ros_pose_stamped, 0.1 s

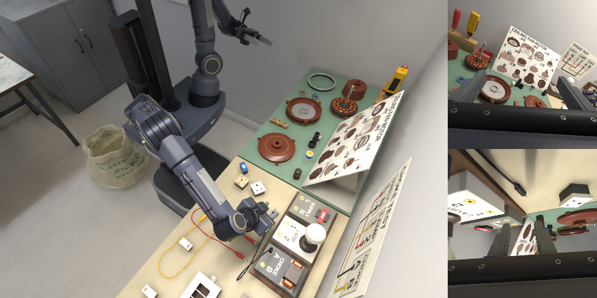R 641 -208 89, 20 74 -64, -96 26 1, 36. L 237 386 283, 99 -13 -7, -9 -90 43, 110. Base. Camera 751 -560 876, -39 47 -79, 80 60 -4
right_pose: {position: {x: 0.6411, y: -0.2079, z: 0.0892}, orientation: {x: -0.548, y: 0.721, z: 0.259, w: 0.335}}
right_gripper: {position: 0.0360}
left_pose: {position: {x: 0.2372, y: 0.3864, z: 0.2825}, orientation: {x: 0.723, y: 0.116, z: 0.653, w: 0.194}}
left_gripper: {position: 0.1100}
base: {forward: 0.0000, left: 0.0000, turn_left: 0.000}

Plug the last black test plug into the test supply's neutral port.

right_pose: {position: {x: 0.6414, y: -0.2052, z: 0.0648}, orientation: {x: -0.549, y: 0.721, z: 0.257, w: 0.336}}
left_pose: {position: {x: 0.2370, y: 0.3866, z: 0.2826}, orientation: {x: 0.722, y: 0.116, z: 0.654, w: 0.194}}
base: {forward: 0.0001, left: -0.0001, turn_left: 0.000}
